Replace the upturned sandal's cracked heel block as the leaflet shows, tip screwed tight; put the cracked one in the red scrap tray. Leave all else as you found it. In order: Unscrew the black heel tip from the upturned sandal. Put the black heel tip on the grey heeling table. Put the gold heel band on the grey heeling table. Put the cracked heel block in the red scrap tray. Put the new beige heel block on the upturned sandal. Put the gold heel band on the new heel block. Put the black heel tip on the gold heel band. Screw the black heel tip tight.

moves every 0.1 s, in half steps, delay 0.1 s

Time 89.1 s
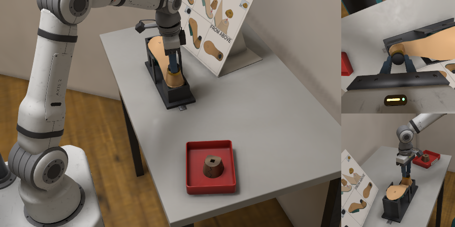C540 R487710548500600500501500600034e433612483

R500504500501606502500
R500504500501608502500
R500504500500608500500
R500504500500608500500
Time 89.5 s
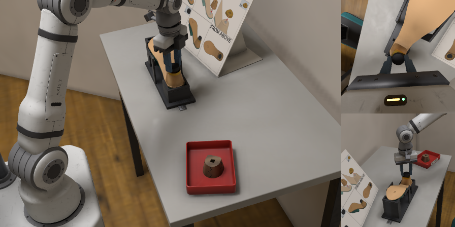C540 R487710548500600500571500570034e433612483

R500504500500606500500
R500504500500606500500
R500504500500608500500
R500504500500600500500
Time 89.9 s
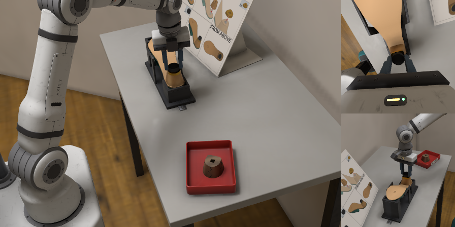C540 R487710548500600500600500499034e433612483

R500502500500564500500
hold
hold
hold
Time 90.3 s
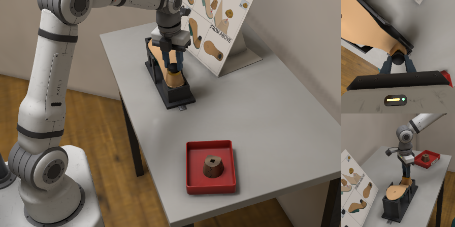C540 R487710548500600500588500453034e433612483

R500502500500502500510
R500502500500502500509
hold
R500502500
hold
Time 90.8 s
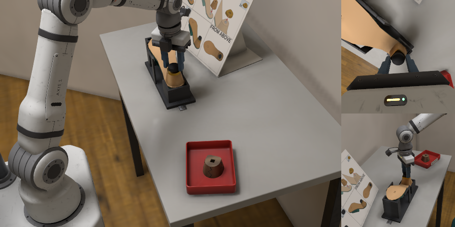C540 R487710548500600500588500453043e433612483

hold
R500500500500476500500
R500500500500432500500
R499500498500402500500
R499500498500392500500
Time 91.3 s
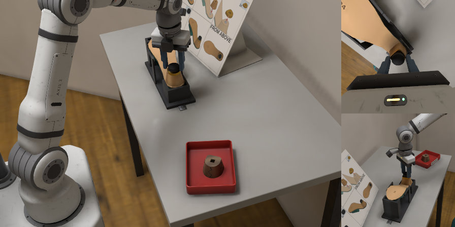C540 R487710548500600500596500474043e433612483

R500498500500390500500
R500498500500390500500
R500500500500390500500
R500500500500390500500
